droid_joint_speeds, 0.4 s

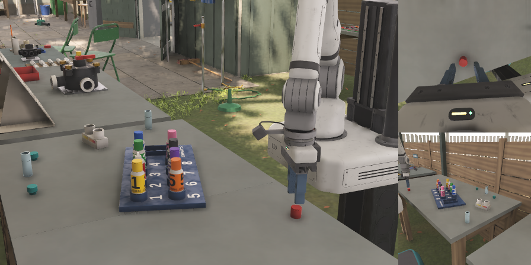R joints -50 21 135 0 24 64, 294 277 896, 0 0 -100, -26 -97 0, 44. Torso joints 515. Base. Camera 857 1158 1383, -34 -89 -32, -93 36 -1

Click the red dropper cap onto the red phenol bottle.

[-0.02, 0.01, 0.00, -0.03, -0.01, 0.07, 0.60, 0.000, 0.000, 0.000, 0.000]
